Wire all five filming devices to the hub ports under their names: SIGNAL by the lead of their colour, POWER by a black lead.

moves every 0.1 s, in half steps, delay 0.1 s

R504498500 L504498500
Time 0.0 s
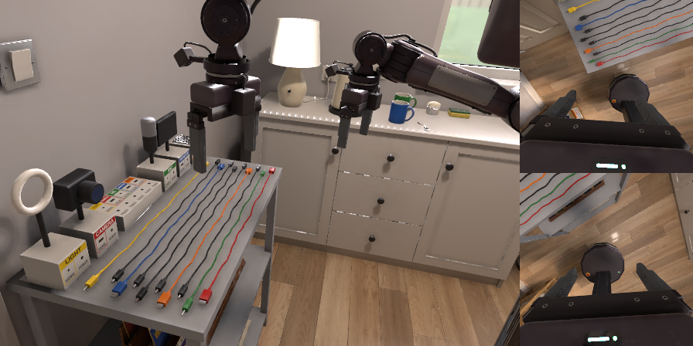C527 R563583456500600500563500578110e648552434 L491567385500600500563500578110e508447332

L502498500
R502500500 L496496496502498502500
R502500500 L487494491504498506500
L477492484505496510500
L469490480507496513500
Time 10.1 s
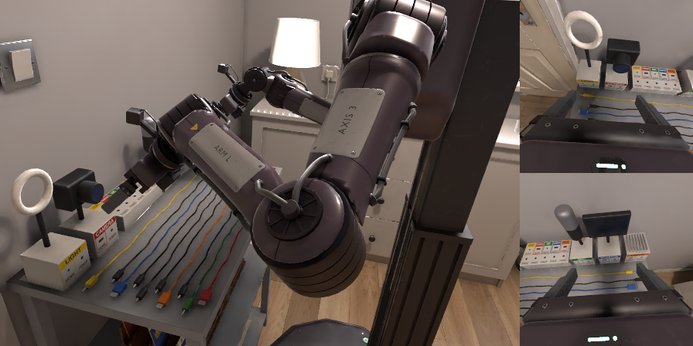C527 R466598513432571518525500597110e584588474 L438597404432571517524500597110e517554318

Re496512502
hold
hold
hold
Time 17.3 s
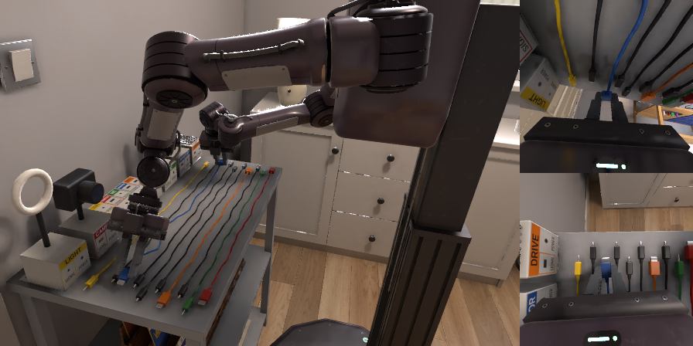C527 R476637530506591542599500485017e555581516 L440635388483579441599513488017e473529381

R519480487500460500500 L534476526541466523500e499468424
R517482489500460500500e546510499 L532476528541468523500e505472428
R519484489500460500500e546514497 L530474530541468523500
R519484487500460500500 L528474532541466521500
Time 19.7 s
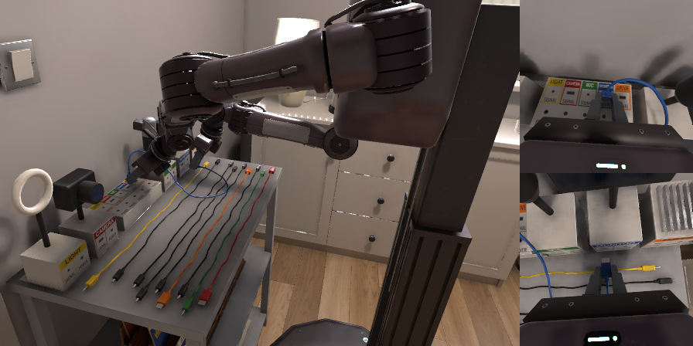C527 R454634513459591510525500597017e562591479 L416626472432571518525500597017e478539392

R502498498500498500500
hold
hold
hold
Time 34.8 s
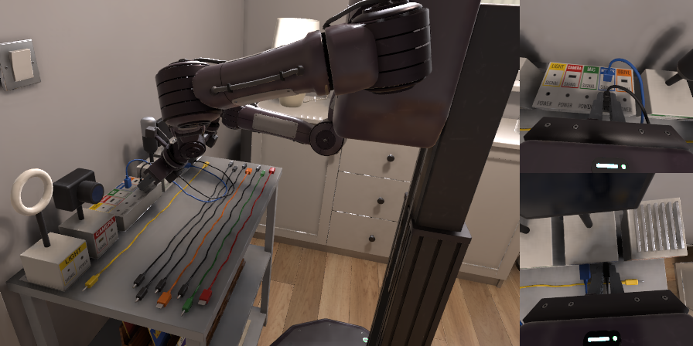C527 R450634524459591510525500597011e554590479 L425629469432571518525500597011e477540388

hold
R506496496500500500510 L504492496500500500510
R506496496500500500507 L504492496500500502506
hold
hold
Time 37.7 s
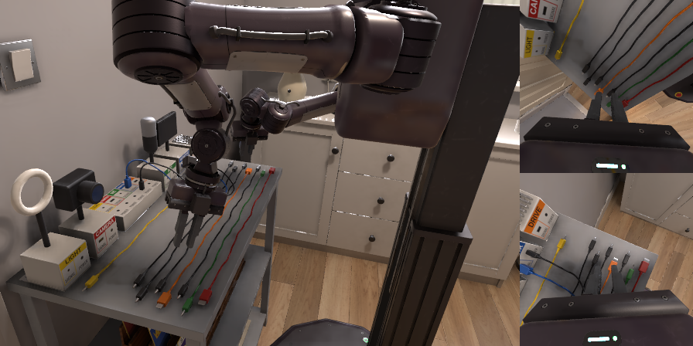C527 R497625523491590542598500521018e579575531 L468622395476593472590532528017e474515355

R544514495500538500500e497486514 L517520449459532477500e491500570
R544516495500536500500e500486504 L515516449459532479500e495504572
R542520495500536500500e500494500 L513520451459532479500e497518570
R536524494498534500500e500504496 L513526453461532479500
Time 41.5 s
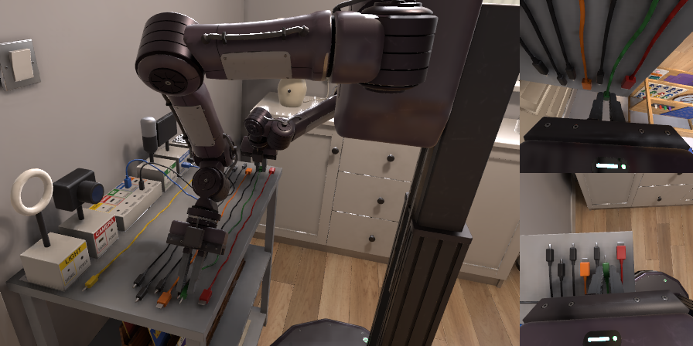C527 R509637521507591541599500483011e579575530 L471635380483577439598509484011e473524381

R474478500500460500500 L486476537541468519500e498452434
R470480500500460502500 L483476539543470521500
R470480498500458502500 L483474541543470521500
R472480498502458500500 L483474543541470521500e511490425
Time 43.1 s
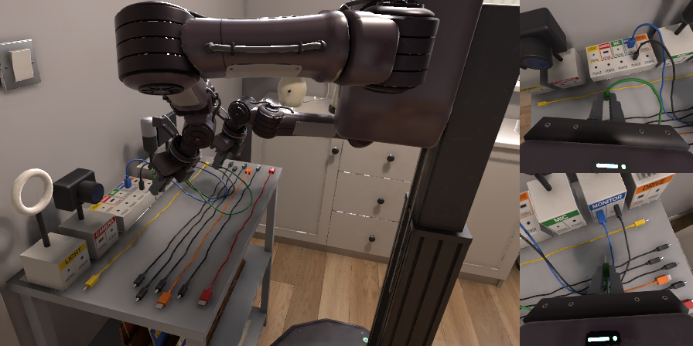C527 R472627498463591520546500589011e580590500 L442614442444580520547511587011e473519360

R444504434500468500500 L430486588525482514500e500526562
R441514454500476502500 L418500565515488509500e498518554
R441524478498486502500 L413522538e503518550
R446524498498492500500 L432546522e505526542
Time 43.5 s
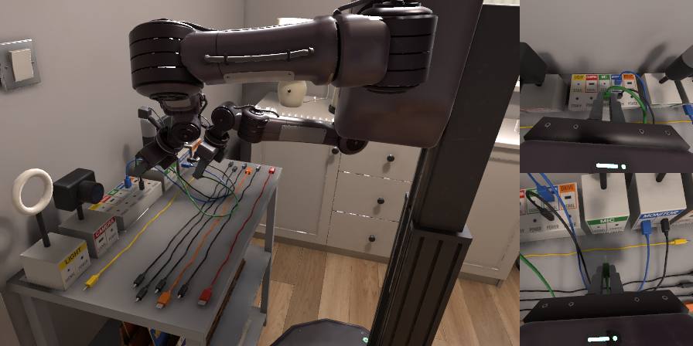C527 R459630486460591512527500596011e571592490 L424613459435572525535500594011e473525373

R453520509 L459562509e508536535
R463510510 L470546506500502502500e508532531
R476504506 L472522506e506518524
R488500503 L484506503
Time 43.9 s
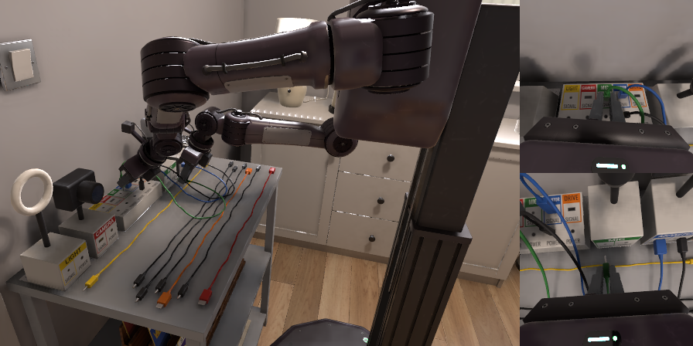C527 R449634488460591510524500597011e562591484 L414624462434571525536500593011e474531381

hold
hold
hold
hold
R502500502
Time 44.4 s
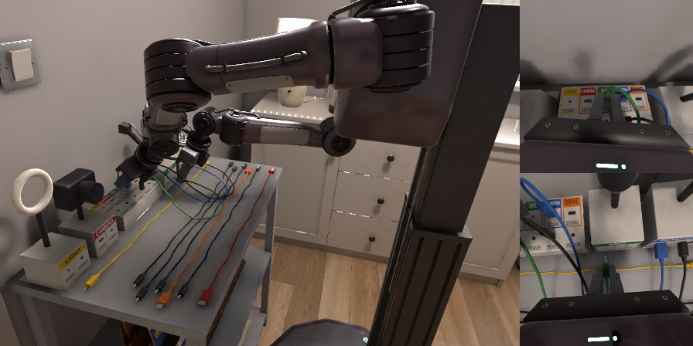C527 R448634488459591510524500597011e560591483 L413624463435571525536500593011e474532382

hold
hold
L502498498
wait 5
R496498504 L502500500
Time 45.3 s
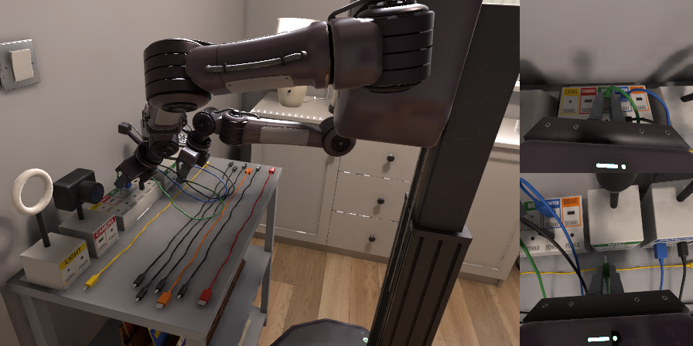C527 R448634488459591510525500597011e560591483 L412624463435571525536501593011e474532382

R488496505
R486496503 L502504500
R488498503 L500510500
R486498503 L502518498
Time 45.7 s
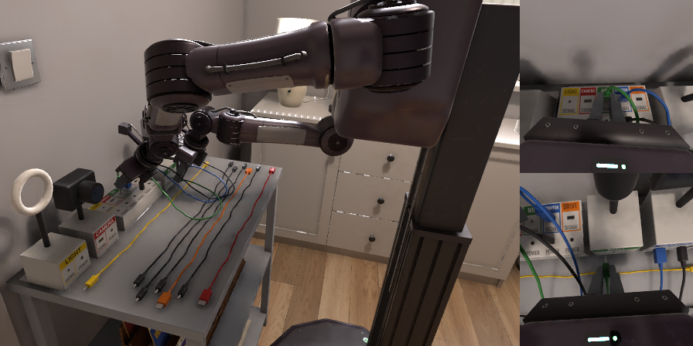C527 R446634489459591510525500597011e558590483 L412625463435571525536501593011e474532382

R482496505 L504522498
R478498507 L502532498
R476496506 L502534500
R476496506 L502536498
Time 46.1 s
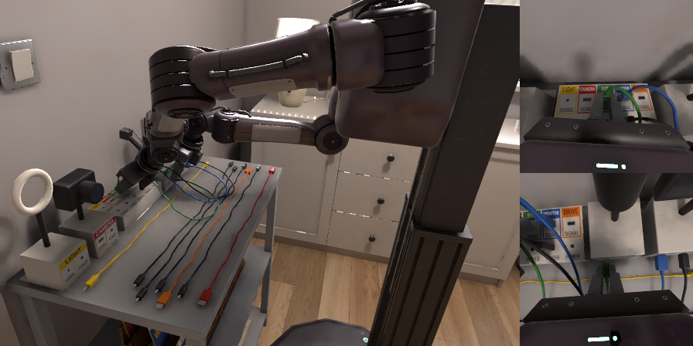C527 R443634490460591510524500597011e554589483 L412628463434570525536500593011e475535383

R473496508 L502540500
L502534500
L502530500
R496496502502500506500 L502514498
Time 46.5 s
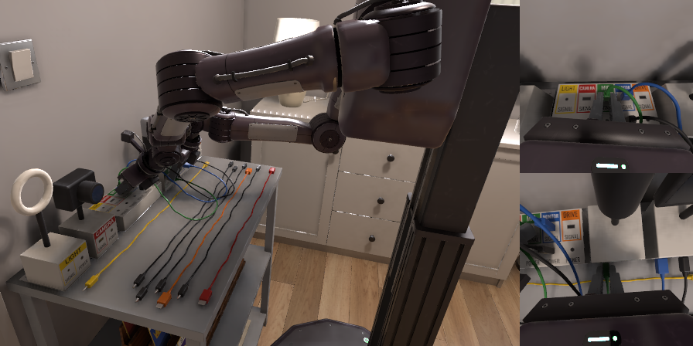C527 R441634490462592510525500597011e551588482 L412629463432569525535500593011e476537384

R508496499 L502500498e496488500
R510496499 L502496498
R510496499
hold
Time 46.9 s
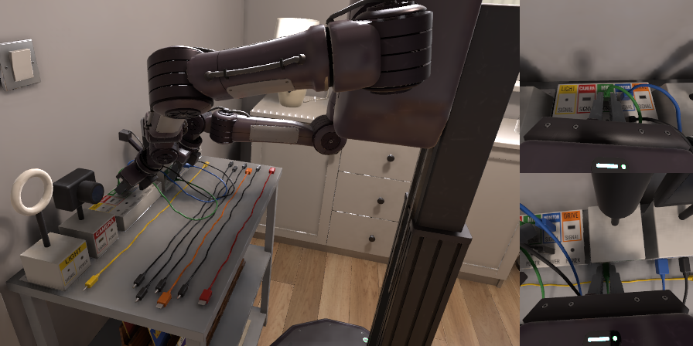C527 R441634490459591510524500597011e554590483 L412629463435572525536500593011e475535383

hold
R508496499500500500510 L502496500500500500510
R508496499500500500507 L502496500500500500507
hold
hold
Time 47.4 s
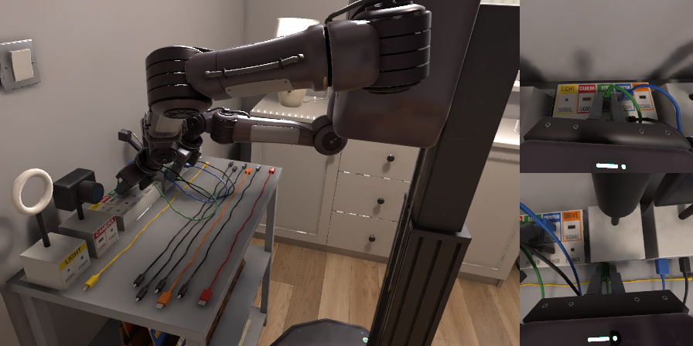C527 R442634490459591510524500597020e555590483 L412629463435572525536500593019e475534383

L502498498
hold
R504494498 L508490495
R512482495 L525472490
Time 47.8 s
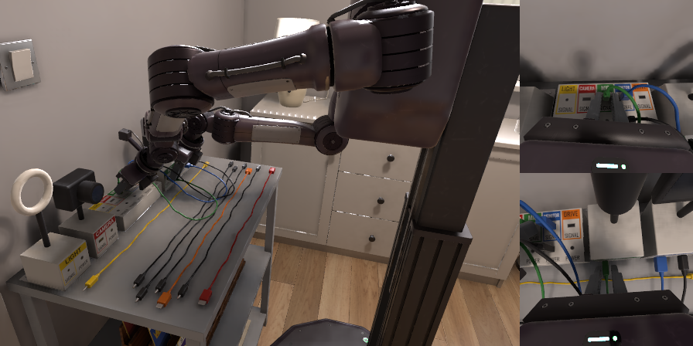C527 R442633490459591510524500597018e555590483 L413629463435572525536500593018e475534383

R524468496500502500500 L543456485
R534456496500504500500 L559446480e491466461
R540458507500512500500 L568440472498500500500e491462457
R544470527500526498500 L575442463496502500500e495466454
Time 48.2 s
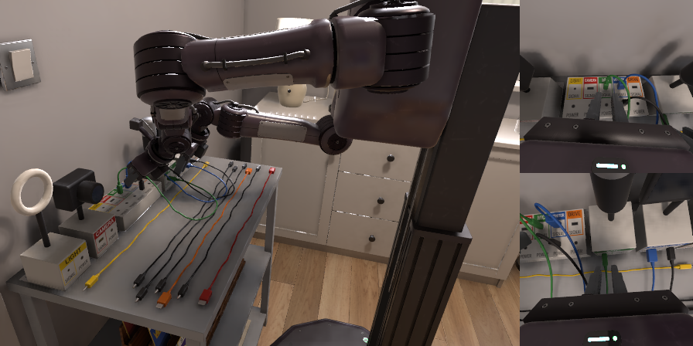C527 R448626489459590511527501596018e558591486 L423618459435572525537500593018e473529376

R545480543500536498500 L568458442488508495500
R543484547500540500500 L556480411477516488500
R543490547500540500500 L543498393469524484500e507462428
R543492547502540500500 L534510384463528482500e510462437
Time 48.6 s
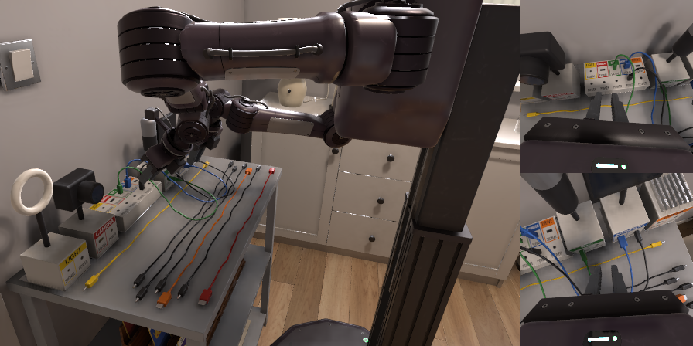C527 R457622499464591522552500585018e562590497 L437611444441578522545509589018e473521363

R541494547500540500500 L527516392459530479500e507466458
R537498547500540500500 L522520409457530477500e503476484
R535502546500540500500 L515522423455530477500
R535506548500540498500 L512522433455532479500
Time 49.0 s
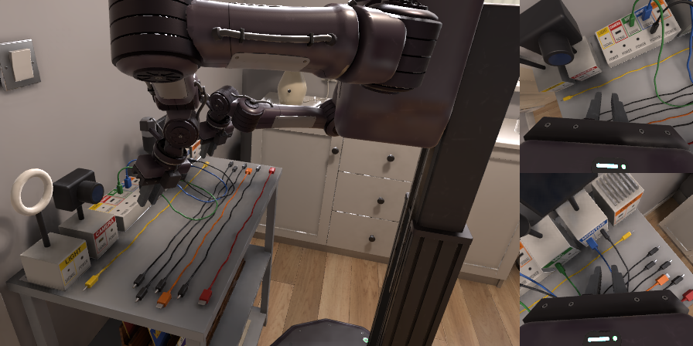C527 R466621509472590532576500565018e564586510 L442615422458591508567525570018e475513352

R533508546500538498500 L510522443455532479500
R531508544500538500500 L507522448457532479500
R529510542500540500500 L507520452457530479500
R527512542500540500500 L507520456457530479500
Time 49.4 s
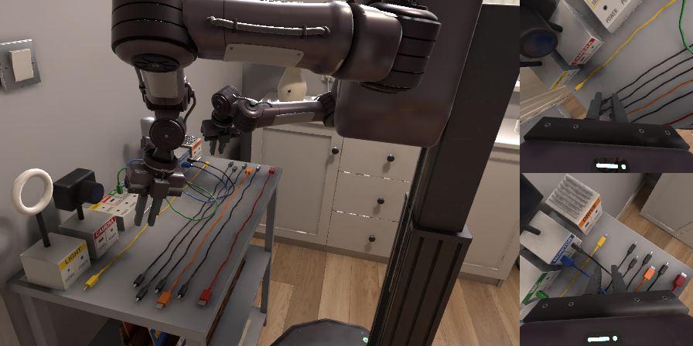C527 R473623520483591539592500539018e563582518 L444620409473595485586531542018e474512358

R527514544500540500500 L505520460457532479500e493510576
R529516542500540500500 L503520460457532479500e497512578
R527514540500540500500 L503518460457530479500
R525516540500540500500 L503518460457530479500
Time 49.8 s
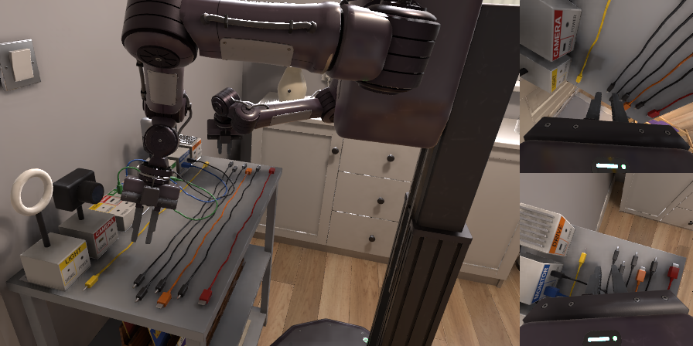C527 R479627531498591542600500505018e562579523 L445625399483588456597522506018e472515377

R524520536500536500500 L503522462459530479500
R520526527502532500500 L502528464459530481500
R515526517502526500500 L500530472465526484500
R507524509500518500500 L499528484477518488500
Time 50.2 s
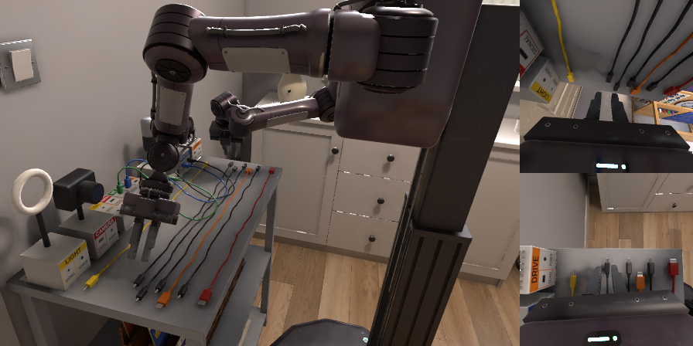C527 R483632537508591542598500481018e561579523 L445630393484576437598506482018e474522389

R504516502500510500500 L501522490486512493500
hold
R502498496
hold
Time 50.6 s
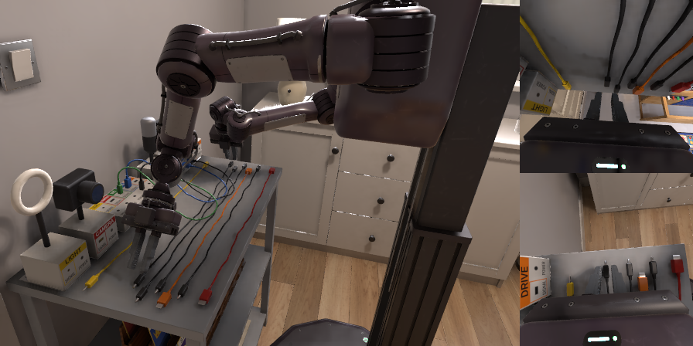C527 R483635538510591541597500475018e560581520 L444634391482571432597500475018e477529396

hold
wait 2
R500496496
hold
hold
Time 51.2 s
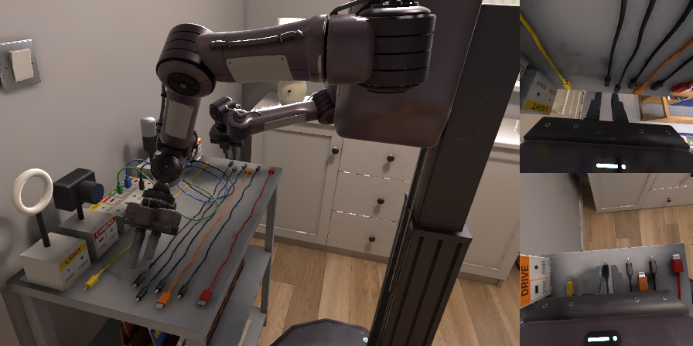C527 R483635538510591541597500475018e560580520 L444634391482571432597500475018e477529396

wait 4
R500510496 L502510498
R498520496500498500500 L502522498
R498524496 L502526498
R500522496 L502524498
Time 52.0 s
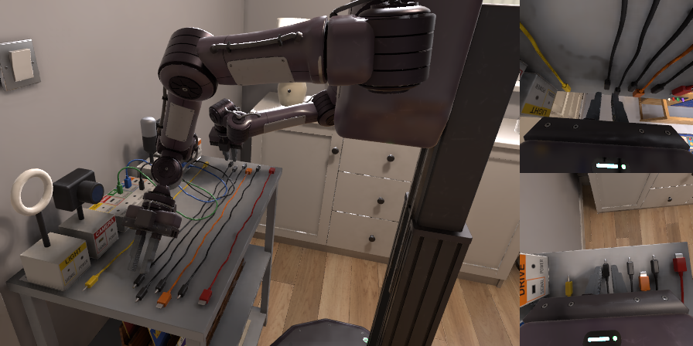C527 R483638537510591541597500476018e560582518 L444637391482571432597500475018e477531397

R502520498 L502520498
R502516498 L502516498
R502508498 L502508498
hold
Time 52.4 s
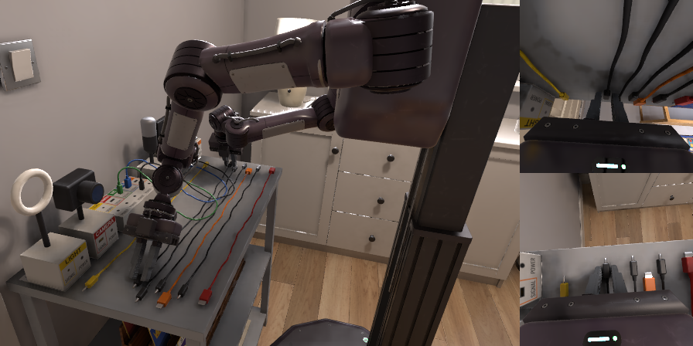C527 R483642537510591541597500476018e560584514 L444641391482571432597500475018e479535398

hold
R502504498500500500482 L500500498500500500482
hold
hold
hold
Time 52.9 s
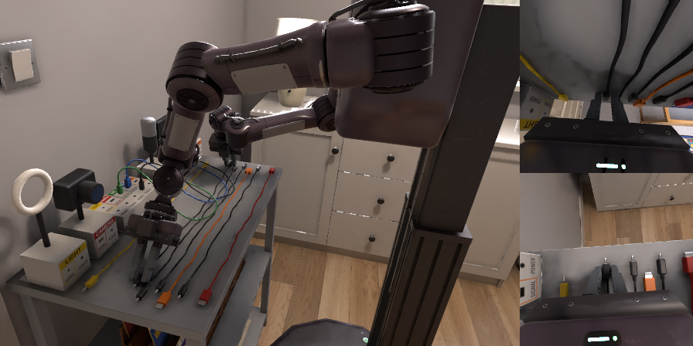C527 R483642537510591541597500476018e559584514 L444642391482571432597500475018e479536398

hold
R500504498 L502500498
hold
hold
R500486496500498500500 L510480499502498500500
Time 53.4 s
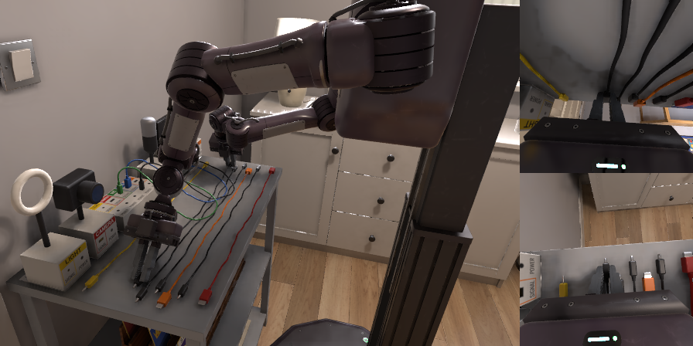C527 R483642537510590541597500476011e559584514 L444642391482571432597500475011e479536398

R509470493500496500500 L526462498506496502500
R541468485500488500500 L563470488515488509500e475446450
R576478475500480500500e567484541 L604486479525478516500e475454428
R594486468500476500500e586486534 L622492476531476518500e481470419
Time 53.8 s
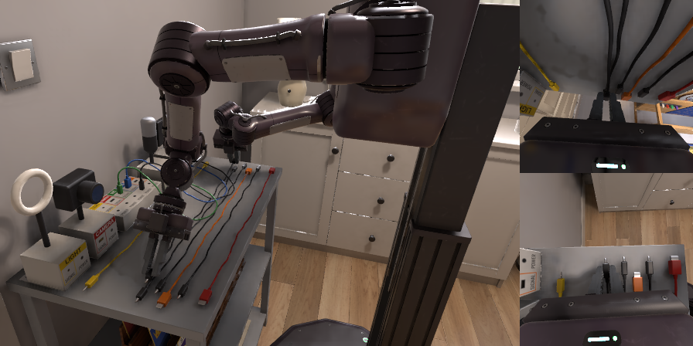C527 R488638535507591542599500483011e564582520 L454637390483575437598507482011e475528392

R594492468500474500500e595486522 L616494480533474518500e487480421
R580492471500468500500 L574488503535470518500
R560488478500462498500 L526480526539466521500
R513482489500458498500 L487472543541466523500
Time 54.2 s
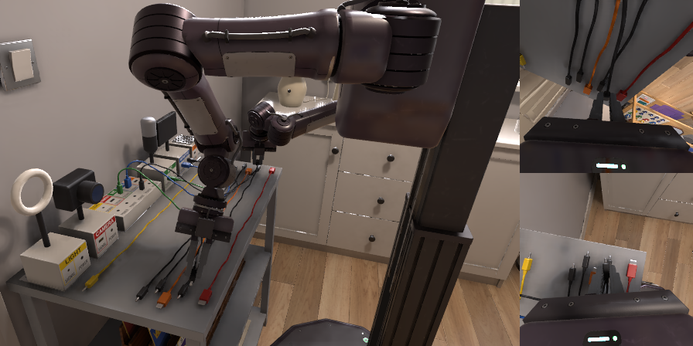C527 R508635529497591542600501506011e585578526 L474634389482587455597524507011e472521374

R468476500500454500500 L464466554543466523500
R444474504500452500500 L454464559543466523500
R438472502502452500500 L452466561541468523500
R436474492502452502500 L453466567541468523500e504486476
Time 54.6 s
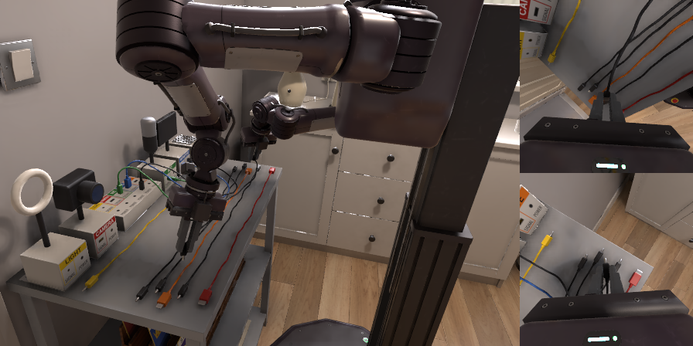C527 R500630529483591538591500541011e593582515 L466627401474594478585533541011e473515361

R435480480500452502500 L453466575542466525500
R434486462500452500500 L450470585542466525500
R431488445502452500500 L450474593540468525500
R432494431500454502500 L449476603540468525500e494520534
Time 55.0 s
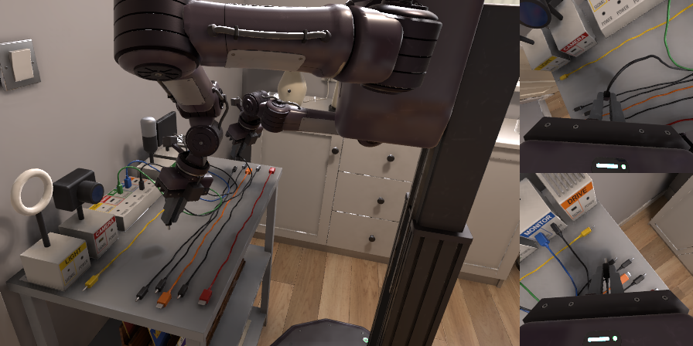C527 R485626522470591530570500571011e588589500 L454620419459591499564529571011e474514358

R435500422500454502500 L449478609540468525500e493524548
R438500414500456500500 L448478613542468525500e497534552
R437502416500458500500 L447480611541468523500e499550550
R436510430498464502500 L437488600535472520500e503562544
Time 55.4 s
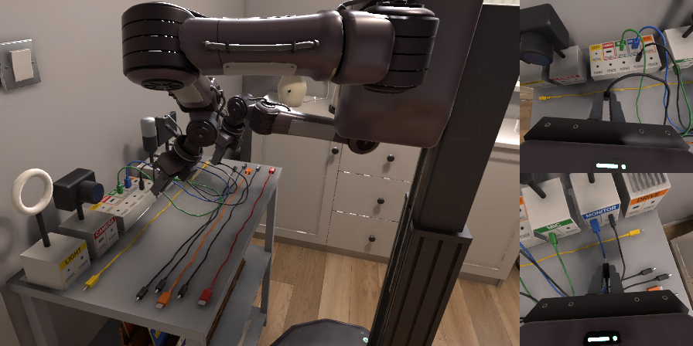C527 R470627505462591518541499591011e580592492 L442615444441580513539513591011e472520367

R433518449498472502500 L432504582529478518500e509558543
R435524478500484500500 L447538549517488511500
R442526502 L463564520
R455518511 L467552510
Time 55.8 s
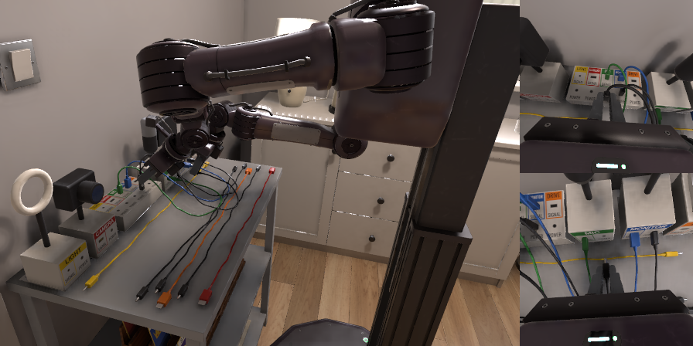C527 R455632496459591511525500597011e568592483 L428620459431571517524500597011e474532377

R469506510500500502500 L469526508
R486500505 L484508503
L498502498
R502498500
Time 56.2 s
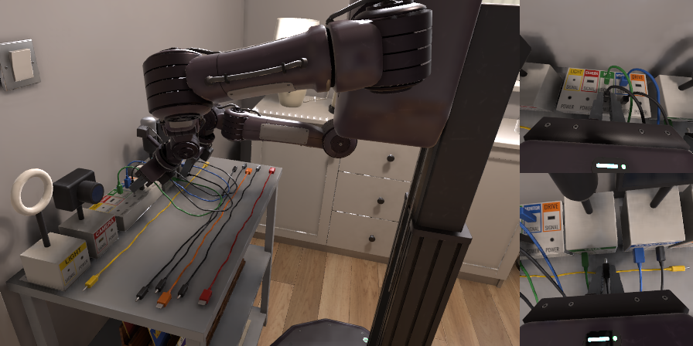C527 R449634498459591510525500597011e561591481 L423625460431570518525500597011e475535380

hold
hold
hold
R502498500
hold
R502498500
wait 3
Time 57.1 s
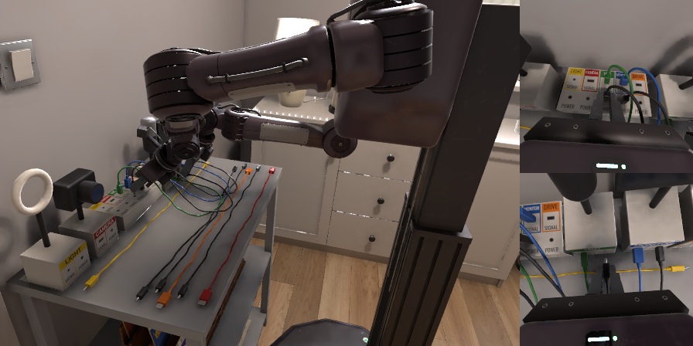C527 R449634498459591510525500597011e561591481 L423626460431571518525500597011e475535380

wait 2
R494498502 L502500500
R488498503 L500502500
R488498503 L500506500
R488498503 L502510498
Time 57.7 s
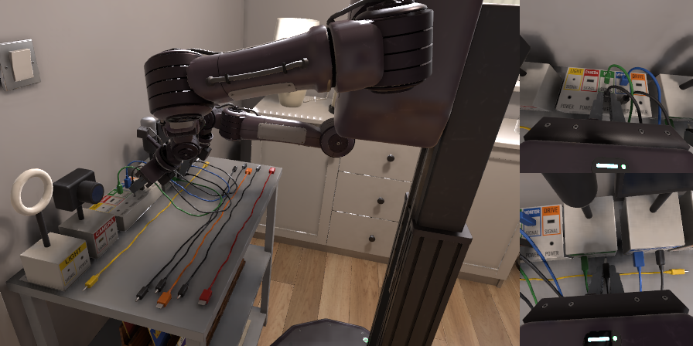C527 R447634499459591510525500597011e559591481 L423626460431571518525500597011e475535381

R488498503 L502514498e503506512
R486498503 L502520500e503504516
R482496505 L502524500e505512514
R478496507 L500530500
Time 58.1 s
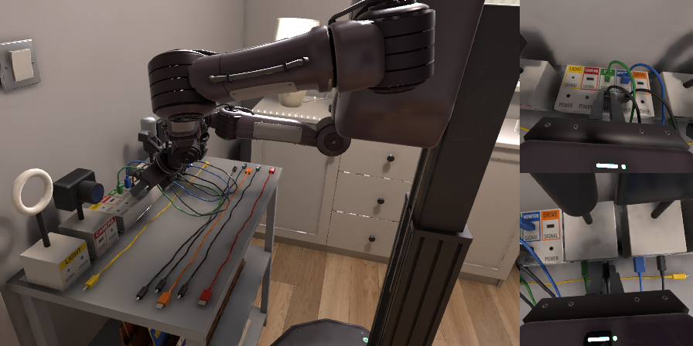C527 R445634499460591510525500597011e556590481 L423629460430570518525500597011e475536382

R478496507 L502528500
R478496507 L502532500
R482496505 L502534500
R484496505 L502530500
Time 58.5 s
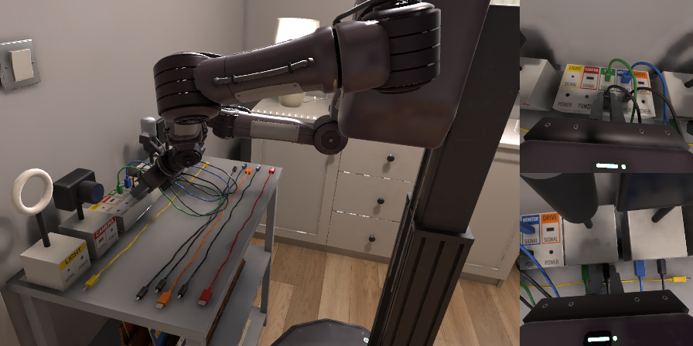C527 R444634500460591510525500597011e553589481 L423629460429568518524500597011e476537383

R496496502 L502516500
R508496499 L502500500
R510496497 L502496500
R510496497
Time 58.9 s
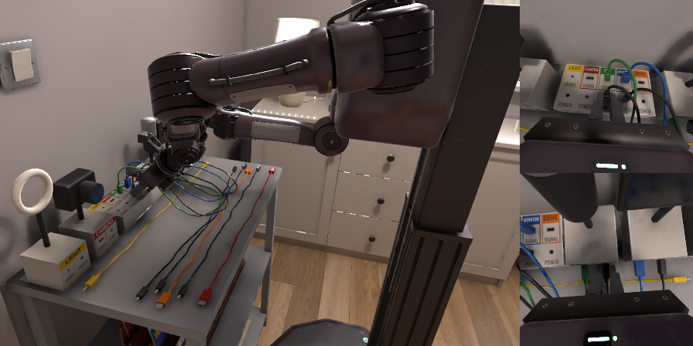C527 R444634500459591510525500597011e555590481 L423629460431571517525500597011e475537382

hold
hold
L500498500500500500510
L500500500500500500506
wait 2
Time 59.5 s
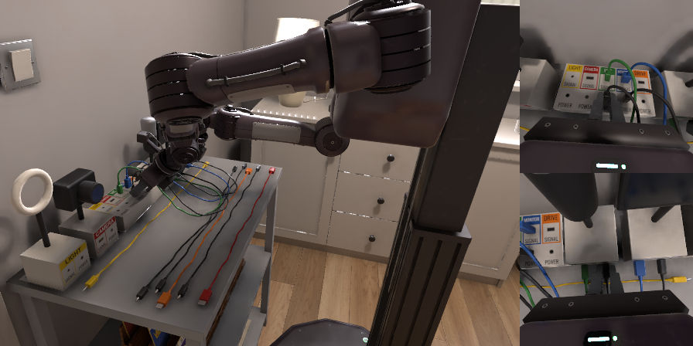C527 R444634500458590511525500597011e556590481 L423629460432571517525500597011e475537382

hold
L502498498
hold
hold
hold
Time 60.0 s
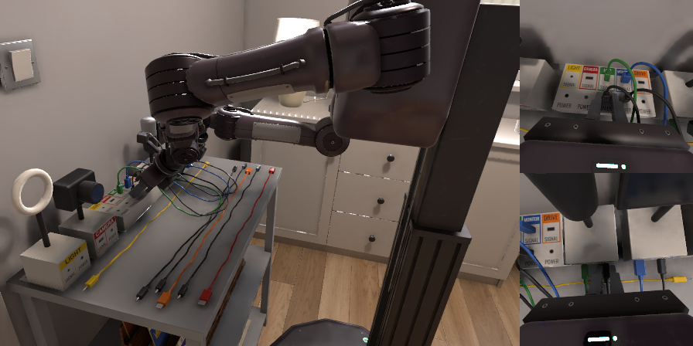C527 R444634500458590510525500597011e556590481 L422629460432571517525500597017e475537382

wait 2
R500496500
R494496502
R488496503
R486496505
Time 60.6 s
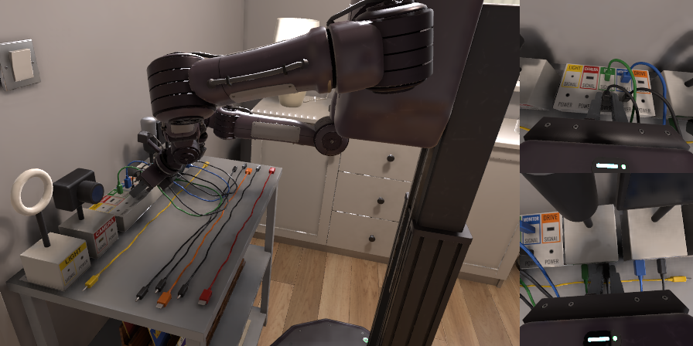C527 R444634500460591510525500597011e555590481 L423629460432571518525500597017e475537382

R484496505
R484496505
hold
hold
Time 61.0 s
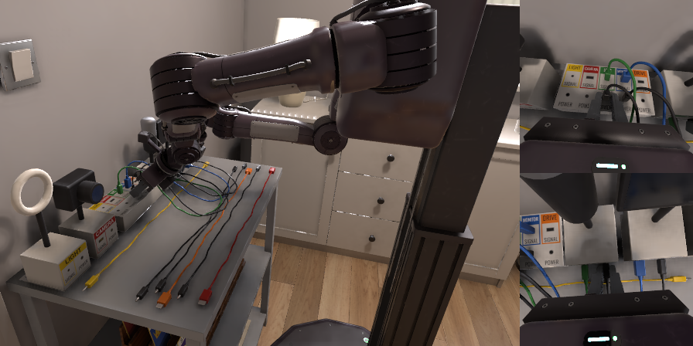C527 R444634500461591510525500597011e554589481 L423629460432571517525500597017e476537382

hold
R494496502
R504496500
R506496498
hold
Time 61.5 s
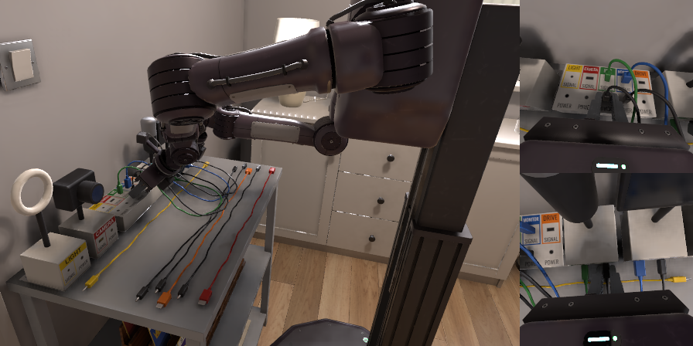C527 R444634500459591510525500597011e555590481 L422630460432571517525500597017e475537382

hold
hold
R504496498500500500513 L502498498500500502507
L502498498
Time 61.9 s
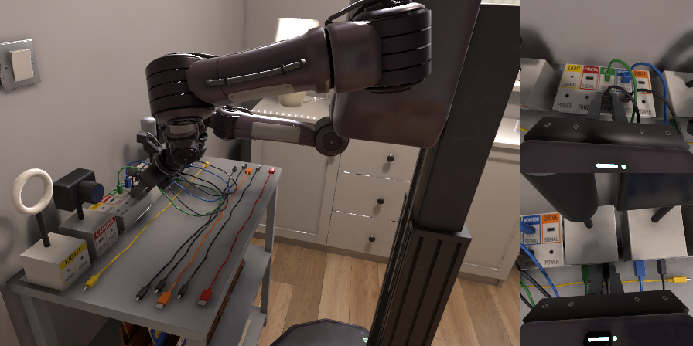C527 R444634500459591510525500597011e556590481 L422629460432571517525500597017e475537382

hold
hold
hold
hold
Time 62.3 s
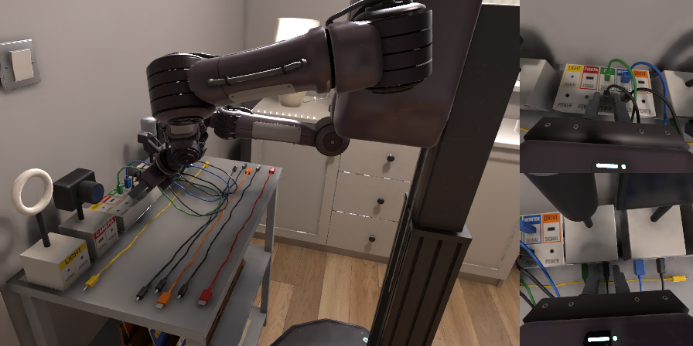C527 R444633500459591510525500597024e556590481 L423629460431570517525501597024e475537382

hold
Re491498489
Re487496481
R504494498 L504494498
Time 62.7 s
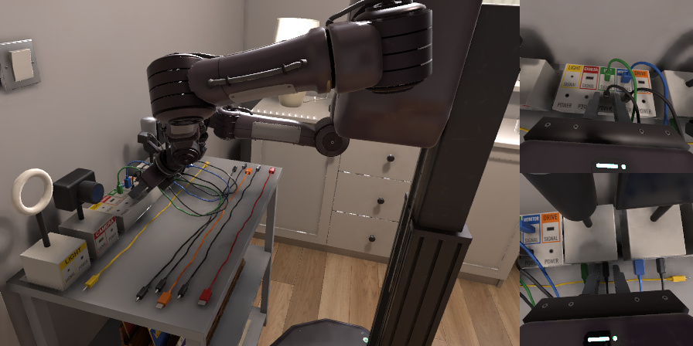C527 R444634500459591510525500597024e556590480 L423629460431571517525501597024e475537382

R516476495e502500496 L518480495e496488496
R532460494 L535464490e493482484
R560454502504492494500 L549450485e494482474
R587458518509486487500 L561442482500498500500e497498462
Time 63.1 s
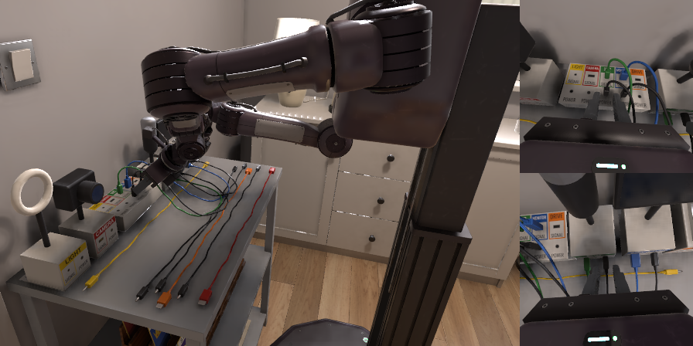C527 R449628499459591510524500597024e558591479 L428624459431571518525501597024e475534380

R606470531511478481500 L568438476500494498500e505532448
R612484539511474479500 L568444468500490496500e518564447
R584492532509480481500 L546464465502486498500e522564463
R553496520507486484500 L524488466502484498500e519550481
